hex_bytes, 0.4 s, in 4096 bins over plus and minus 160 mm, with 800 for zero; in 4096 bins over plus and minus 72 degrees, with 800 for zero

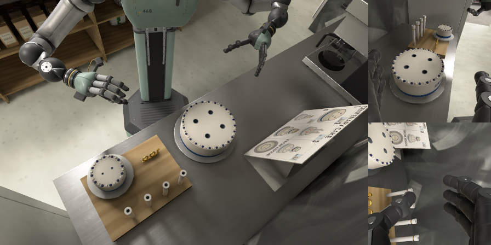R -138 623 415, 94 9 -33, 2 -98 -20, 38, tips 0 -29 145, 23 27 146, 0 27 146, -23 27 146. L 292 648 637, -61 29 -74, -77 0 64, 126, tips 0 76 145, 23 -74 147, 0 -74 147, -23 -74 147. Camera 932, 9 88 47, 100 -10 0

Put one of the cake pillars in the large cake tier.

89C82EBA88158624B7B2E8008008008008008008008008008008008007FE7FB7FE800800800000800800800800800800800800800800800800
